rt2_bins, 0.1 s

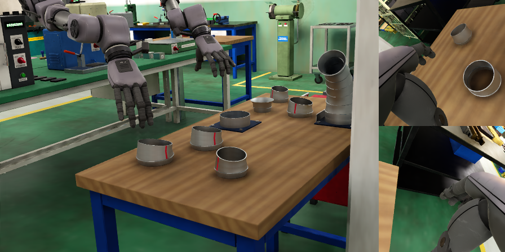R 623 1 215, 0 0 -100, 100 0 0, 96, tips 15 -12 123, 26 105 124, 5 106 125, -16 106 122, -40 102 103. L 244 378 215, 0 0 -100, -100 0 0, 96, tips 15 37 107, 29 -132 105, 5 -133 105, -19 -133 102, -45 -125 82. Base. Camera 1634 -312 485, -88 39 -28, 42 91 -5

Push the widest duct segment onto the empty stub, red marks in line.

0 128 128 128 128 128 128 0 128 128 128 128 128 128 128 128 128 128 128 128 128 128 128 131 123 127 126 127 121 0 128 125 130 128 130 131 128 130 130 128 129 130 129 130 130 128 128 128
